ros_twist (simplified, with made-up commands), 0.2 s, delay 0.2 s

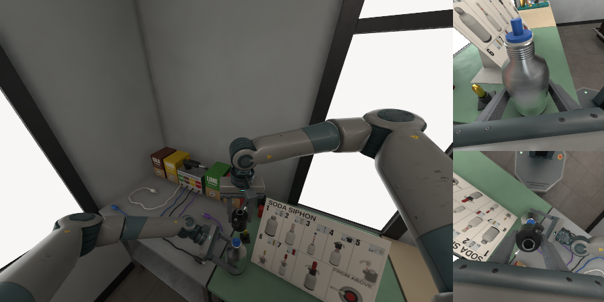R 491 -65 317, 0 -1 -100, 5 100 -1, 55. L 488 -65 59, -27 -82 -50, -95 31 0, 85. Base. Camera 148 -3 776, 87 -4 -49, -5 -100 0

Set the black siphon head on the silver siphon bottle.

right_twist: {linear: {x: 0.001, y: -0.001, z: -0.058}, angular: {x: 0.00, y: 0.00, z: 0.00}}
right_gripper: {position: 0.045}
left_twist: {linear: {x: 0.000, y: -0.002, z: 0.000}, angular: {x: 0.00, y: 0.00, z: 0.00}}
left_gripper: {position: 0.074}
cmd_vel: {linear: {x: 0.000, y: 0.000}, angular: {z: 0.00}}
